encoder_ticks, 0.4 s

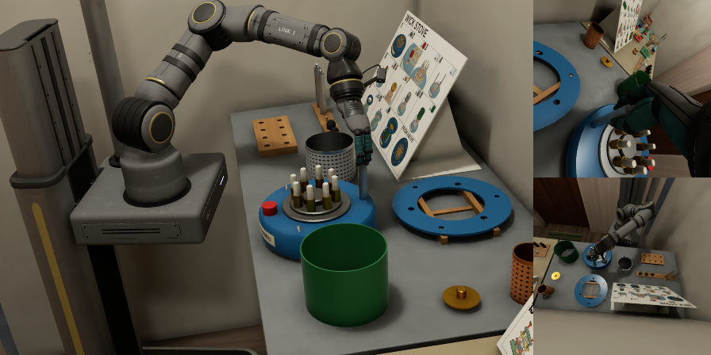R joints -60 54 -85 96 24 59 57, 506 -72 149, 0 1 -100, 19 -98 -1, 10, tips 12 28 104, 20 51 105, 4 49 105. Torso joints 486. Base. Camera 541 -1245 734, -17 87 -46, 99 13 -10
1363,2661,1080,3144,2324,2721,2700,10,12,28,104,20,51,105,4,49,105,486,0,0,2048

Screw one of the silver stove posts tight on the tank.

1558,2795,1100,2859,2365,3106,3083,0,15,45,98,18,43,102,5,42,102,486,0,0,2048
